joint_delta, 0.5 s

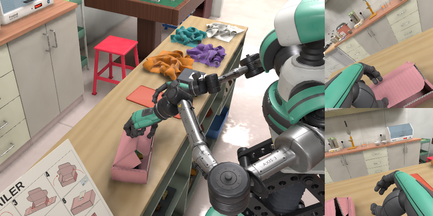R joints 16 51 -38 136 -11 -71 120, 487 -150 128, 60 45 -66, 70 -70 16, 28, tips 15 26 124, 24 68 125, 6 69 125, -10 41 66, -22 39 60. L joints 77 39 -77 113 38 -80 74, 526 52 136, 7 -8 -99, -100 -1 -7, 41, tips 16 -20 124, 24 -76 125, 6 -76 125, -10 -40 65, -21 -39 58. Torso joints 250. Base. Camera 410 885 873, 5 -80 -59, -99 -10 5

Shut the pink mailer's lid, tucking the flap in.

R502499500500501499499499t500500500i500500500m500500499r500500499l500500500 L443538415591191532634477t500492499i500505500m500506499r500499499l500500499
